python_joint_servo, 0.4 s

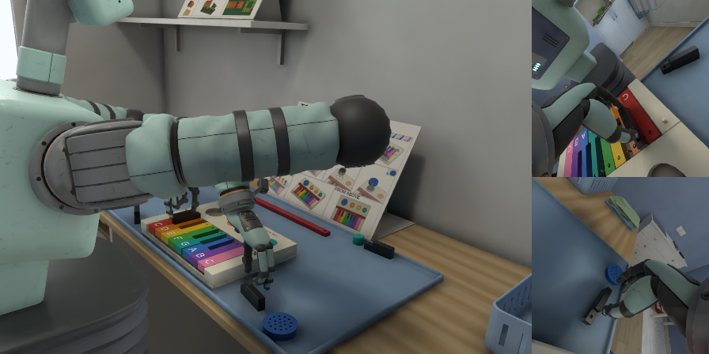R joints 103 60 -97 137 140 -130 -115, 341 -228 66, 0 0 -100, -16 -99 0, 40, tips 13 10 105, 17 70 107, 4 55 101. L joints 77 41 -61 104 160 -132 -47, 376 93 63, -1 5 -100, 100 3 -1, 30, tips 12 -9 104, 13 -65 105, 5 -38 53. Torso joints 164. Base. Camera -96 -758 474, 61 72 -32, 77 -64 4
right.servo_j([1.794, 1.053, -1.701, 2.398, 2.452, -2.276, -2.008])
right.gripper.move(0.040)
right.move_thumb(0.013, 0.010, 0.105)
right.move_index(0.017, 0.070, 0.107)
right.move_middle(0.004, 0.055, 0.101)
left.servo_j([1.352, 0.713, -1.063, 1.809, 2.800, -2.310, -0.820])
left.gripper.move(0.030)
left.move_thumb(0.012, -0.009, 0.104)
left.move_index(0.013, -0.065, 0.105)
left.move_middle(0.005, -0.038, 0.053)
torso.move(0.164)
base.move(0.000, 0.000, 0.000)

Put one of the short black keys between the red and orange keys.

right.gripper.move(0.060)
right.move_thumb(0.013, -0.011, 0.103)
right.move_index(0.014, 0.089, 0.104)
right.move_middle(0.005, 0.036, 0.066)
left.gripper.move(0.014)
left.move_thumb(0.014, -0.027, 0.102)
left.move_index(0.014, -0.048, 0.102)
